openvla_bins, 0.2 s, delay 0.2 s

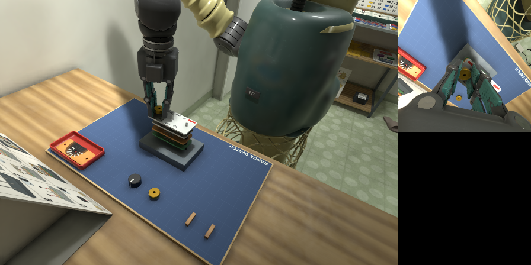R -100 -66 601, -10 75 65, 99 13 -1, 21. Camera 1291, 10 -75 -65

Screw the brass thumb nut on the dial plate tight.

128 128 128 119 191 183 0
